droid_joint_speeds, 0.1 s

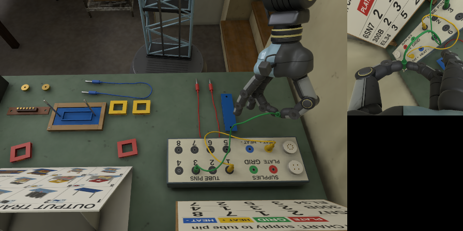R joints -57 59 -40 93 97 16 84, 841 416 202, 59 16 -79, -49 -71 -51, 6, tips 0 -18 157, 30 98 175, 0 12 161, -30 95 177. Torso joints 702. Camera 1130 192 678, -48 -7 -88, -12 99 -2

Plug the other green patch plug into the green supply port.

[-0.12, 0.28, -0.10, -0.24, 0.01, -0.69, -0.22, 1.00, 0.000, 0.000, 0.000, 0.000, -0.010, 0.001, 0.000, 0.000, 0.000, 0.000, 0.000, 0.000, -0.003]
